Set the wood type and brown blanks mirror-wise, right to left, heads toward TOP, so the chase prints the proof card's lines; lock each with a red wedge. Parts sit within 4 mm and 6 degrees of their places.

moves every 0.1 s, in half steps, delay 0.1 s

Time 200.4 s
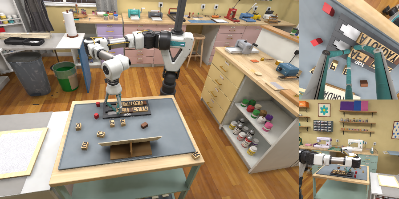C539 R457668432499600501599501516022t500499698i523511700m478511700e414602512

hold
hold
Ri495499499m504499499
R503496501i498500500m501500500
R503494501t500499500i501500500m499500500
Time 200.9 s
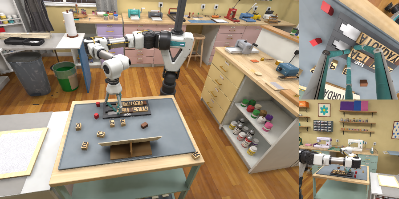C539 R458668432499600499599501516022t500499698i523511700m477511700e414602513

R503492501t500498500i501501500m499501500
R503490501t500497500i502501500m498501500
R502486504t500497500i502502500m498502500
R502480504t500492501i504503500m496503500
R502470504t500481501i508506500m492506500
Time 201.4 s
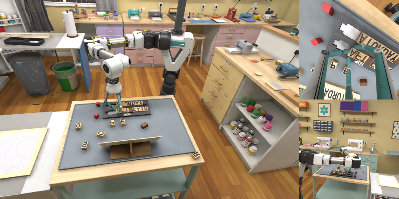C539 R458667432499600499599501516029t500495698i525513700m475513700e414601513

R503456501t500474501i512508500m488508500
R504438500500502500500t500477501i511508500m489507500
R511410495502508499500i506504500m494504500
R525392487502514499500i500501500m500501500e513466466
R557398465502520499500t500498500i497499500m503499500
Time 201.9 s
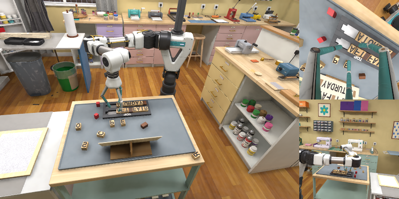C539 R458654432500600499599500513069t500465700i538522700m462521700e415597510

R591422443500526500500i496498500m504498500
R618454427500532500500i496498500m504498500
R630478419499536498500i496498500m504498500
R632492418501538497500e578490390
R632496418498540496500e582488399
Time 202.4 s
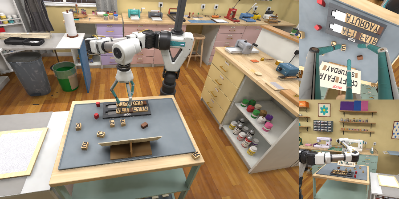C539 R480641418500600500600499491062t500464700i533519700m467519700e429593486

R632498418498542496500e591488401
R633498420497542497500e597492408
R633498420497544497500e604494413
R632498418497544497500e612494418
R632498418497544497500e616492427
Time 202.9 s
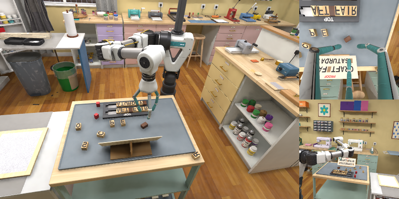C539 R509641399502600499591498459061t500464700i532519700m468519700e452590465

R630498419497544497500e625492432
R631498421497544497500e633490440
R633498420497544497500e645490447
R633498420495542498500e659488454
R631502421496538500500e671490471
